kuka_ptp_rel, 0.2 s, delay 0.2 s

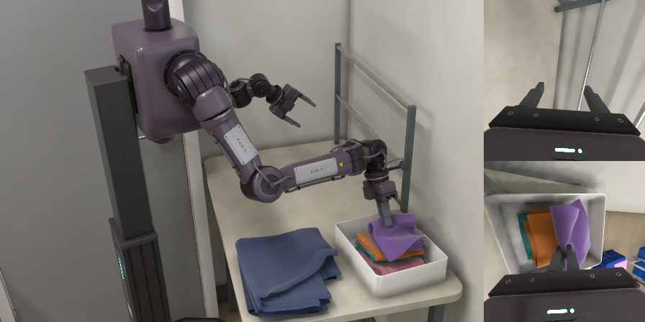R joints 18 20 -10 75 -4 -91 15, 542 -378 135, 1 -37 -93, -13 -92 37, 8. L joints -2 3 -9 111 -6 -58 -84, 581 145 268, 75 -14 -64, 63 -12 76, 80. Torso joints 910. Base. Camera -343 -1450 1081, 34 81 -47, 91 -42 -7

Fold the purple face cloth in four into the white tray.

R: PTP_REL {A1 1.64, A2 -0.08, A3 -4.01, A4 -2.27, A5 0.90, A6 -0.21, A7 1.78}
R: GRIP(4.1)
